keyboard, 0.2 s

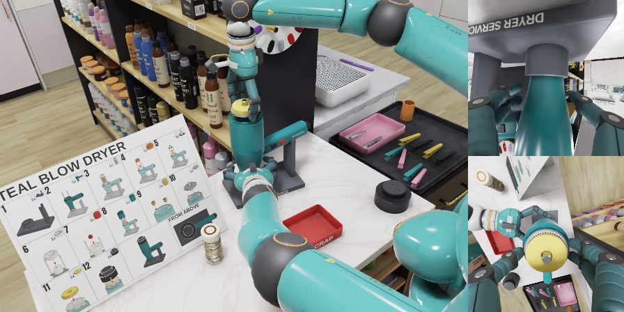R -11 474 817, -2 100 1, -37 -1 93, 67, tips 0 -43 146, 12 42 147, -12 42 147. L -11 650 814, -9 34 94, -100 -1 -9, 74, tips 0 46 145, 12 -45 146, -12 -46 147. Base. Camera 735, -5 60 80, 100 8 0

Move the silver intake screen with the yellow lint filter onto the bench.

R> x16 thumb 0 2 -1 index 0 0 -1 middle 0 0 -1
